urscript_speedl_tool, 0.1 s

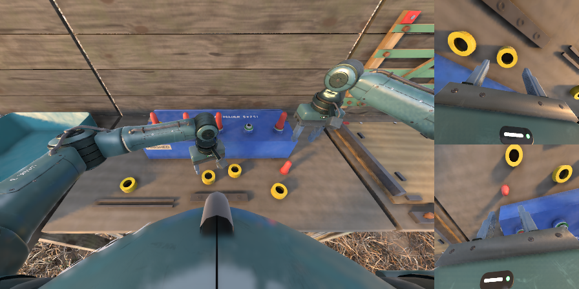R 294 353 350, -1 100 1, -100 -1 0, 48. L -34 470 306, -2 100 1, -94 -1 -35, 72. Base. Head 0 48. Camera 555, 0 74 67, 100 0 0

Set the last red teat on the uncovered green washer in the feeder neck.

speedl(in_tool([0.027, -0.011, 0.212, 0.00, 0.00, 0.00]), a=5) # right
rq_move(144) # right
speedl(in_tool([0.002, 0.001, 0.056, 0.00, 0.00, 0.00]), a=5) # left
rq_move(88) # left
set_base([0.000, 0.000, 0.00])
set_head([0.00, 0.00])
